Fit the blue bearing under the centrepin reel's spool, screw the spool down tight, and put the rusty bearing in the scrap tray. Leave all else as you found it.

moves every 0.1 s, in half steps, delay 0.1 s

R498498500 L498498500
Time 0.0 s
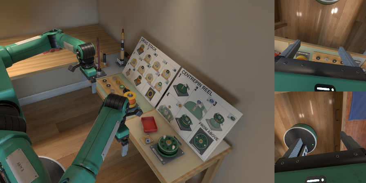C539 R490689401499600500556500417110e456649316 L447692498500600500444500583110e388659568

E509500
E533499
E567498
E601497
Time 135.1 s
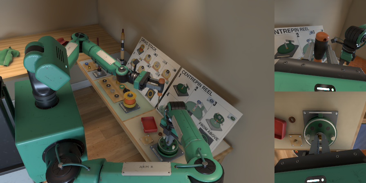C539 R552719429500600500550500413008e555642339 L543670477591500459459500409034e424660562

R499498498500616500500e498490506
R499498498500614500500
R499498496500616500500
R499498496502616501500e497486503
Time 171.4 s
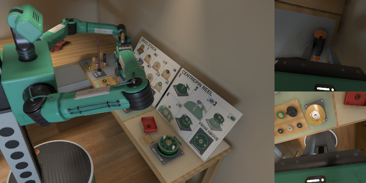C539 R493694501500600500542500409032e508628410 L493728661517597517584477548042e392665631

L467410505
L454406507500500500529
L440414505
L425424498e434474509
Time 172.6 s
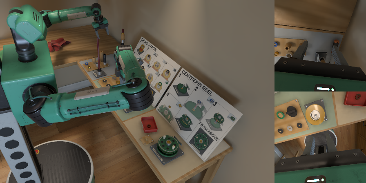C539 R493694501500600500542500409032e508628410 L444693655517597518584476548071e344659632

L409488468
L425492471
L450494479
L472496487
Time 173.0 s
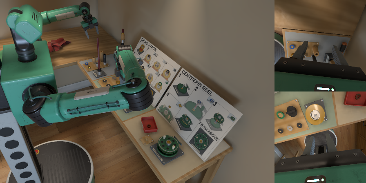C539 R493694501500600500542500409032e508628410 L429691650517597518584476548071e330661628

hold
hold
hold
L499496498
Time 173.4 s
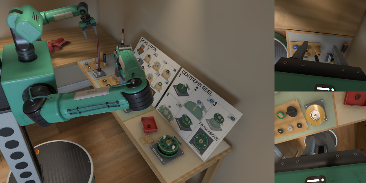C539 R493694501500600500542500409032e508628410 L428691650517597517584477548071e329661627

hold
hold
hold
hold
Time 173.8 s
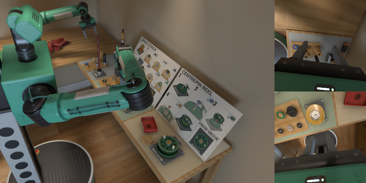C539 R493694501500600500542500409032e508628410 L428691650517597517584477548071e329661627

hold
hold
hold
hold
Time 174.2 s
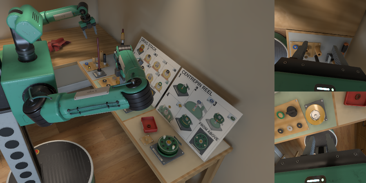C539 R493694501500600500542500409032e508628410 L428691650517597517584477548071e329661627

done
